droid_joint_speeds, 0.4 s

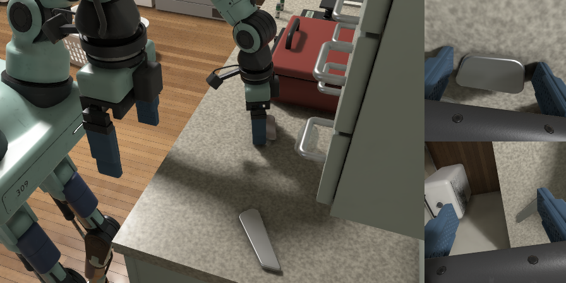R joints -20 13 -7 86 -19 82 15, 390 -181 1115, 0 0 -100, 0 100 0, 94. L joints -7 37 -9 93 -25 43 34, 476 199 876, 10 3 -99, -32 95 0, 94. Torso joints 335. Camera 625 -535 1479, -25 71 -66, 94 34 1

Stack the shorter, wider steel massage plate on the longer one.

[0.00, 0.00, 0.00, 0.00, 0.00, 0.00, 0.00, 0.00, -0.02, -0.04, 0.00, -0.01, 0.01, 0.06, 0.00, 0.26, 0.000]
